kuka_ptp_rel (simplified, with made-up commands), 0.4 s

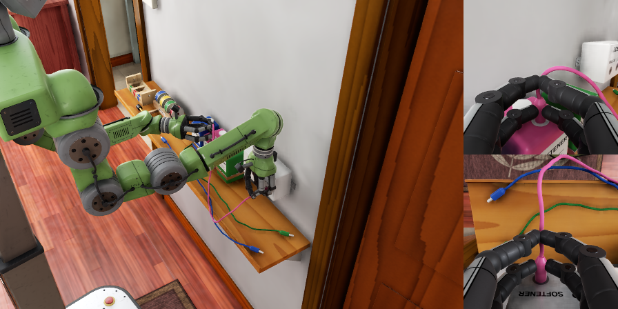R joints 14 5 70 32 121 146 24, 538 -316 149, -7 1 -100, 12 99 0, 0, tips 19 -6 148, 18 5 147, -18 11 146, -18 -12 146. L joints 4 -9 39 53 115 -66 6, 624 25 155, 62 -79 3, -79 -62 -3, 0, tips 19 3 146, 18 -6 148, -18 -10 145, -18 9 145. Torso joints 745. Base. Camera -205 -1043 1140, 51 58 -63, 76 -65 1

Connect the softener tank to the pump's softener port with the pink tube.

R: PTP_REL {A1 -0.07, A2 0.99, A3 -0.87, A4 -0.26, A5 0.21, A6 -0.25, A7 0.28}
R: GRIP(3.6)
R: SET_thumb({thumb_x 0.2, thumb_y -46.9, thumb_z 24.7})
R: SET_index({index_x 0.0, index_y 56.8, index_z 38.6})
R: SET_middle({middle_x 0.0, middle_y 51.1, middle_z 34.7})
R: SET_ring({ring_x 0.0, ring_y -50.2, ring_z 33.7})
L: PTP_REL {A1 -0.09, A2 0.74, A3 -0.87, A4 -0.70, A5 0.57, A6 -0.03, A7 -0.97}
L: GRIP(3.8)
L: SET_thumb({thumb_x 0.9, thumb_y 45.7, thumb_z 23.5})
L: SET_index({index_x 0.0, index_y -57.0, index_z 39.0})
L: SET_middle({middle_x 0.0, middle_y -48.4, middle_z 32.8})
L: SET_ring({ring_x 0.0, ring_y 49.1, ring_z 31.6})
SET_base({forward -0.3, left 0.0, turn_left -0.04})
